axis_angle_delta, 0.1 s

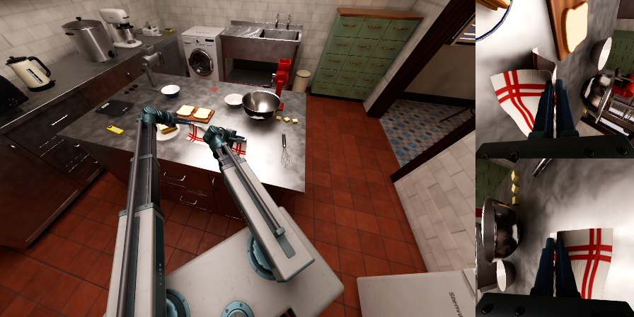R 555 -364 95, 22 -75 -63, -38 53 -76, 3. L 835 -159 96, 22 -75 -62, 38 -52 76, 3. Camera 28 -38 701, 54 -31 -78, -49 -87 0

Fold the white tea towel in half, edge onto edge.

right position: 2.2 -1.5 3.0; rotation: -0.81 -0.57 -0.15 9.4; gripper: 0.0
left position: 2.7 -2.2 3.1; rotation: -0.81 -0.57 -0.16 9.5; gripper: 0.0
